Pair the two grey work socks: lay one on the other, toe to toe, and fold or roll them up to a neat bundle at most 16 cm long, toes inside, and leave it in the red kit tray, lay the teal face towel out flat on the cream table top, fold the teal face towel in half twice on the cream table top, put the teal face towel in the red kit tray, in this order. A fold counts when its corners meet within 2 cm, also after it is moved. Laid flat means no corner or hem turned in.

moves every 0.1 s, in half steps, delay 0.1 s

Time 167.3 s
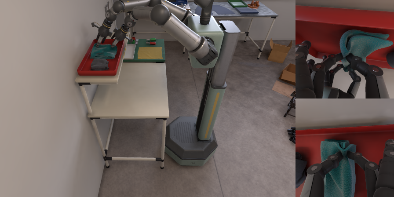C542 R405662576447585497501504600004t500489643i523589640m500510646r477587642e509600613 L432662575439576523483516403002t500512643i523422645m500492646r477423645e512588495

R506518518518512502500 L506520518518514502500
R505510512512508503500 L505510512512508501500m500534477
R505504508506504501500
L504500504502502500500
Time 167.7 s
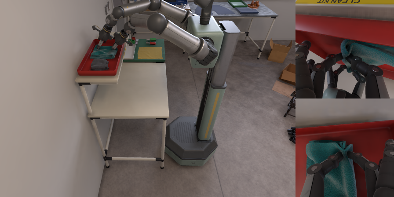C542 R405666579446583512510492599004t500489643i523589640m500510647r477587642e509602608 L432666578441572536474526407002t500511643i523422645m500492646r477423645e510592489

hold
hold
hold
hold
R504490496496498500500 L503488494494496501500
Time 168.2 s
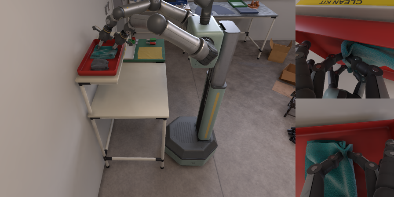C542 R405666579446583512510492599004t500489643i523589640m500510647r477587642e509602607 L432666578441572537474526407002t500511643i523422645m500492646r477423645e510592488

R503478486490494501500 L503478484490492501500
R504462474480486502500 L501460472482486502500e521466534
R503448462470480503500 L502446460474478502500e531454551
R504440455464476503500 L502436454470474505500e536456561
